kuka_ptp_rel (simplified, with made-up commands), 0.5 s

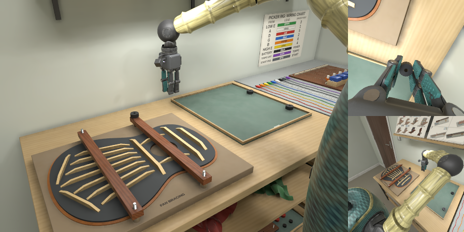R joints 127 23 42 85 -50 -67 -45, 846 -143 112, 0 -1 -100, 99 -11 0, 29. Torso joints 492. Base. Camera 63 554 501, 66 -60 -45, -68 -73 -2

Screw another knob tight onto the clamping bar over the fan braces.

PTP_REL {A1 -0.45, A2 -1.00, A3 1.09, A4 -0.26, A5 -0.32, A6 -0.43, A7 -2.68}
GRIP(0.6)
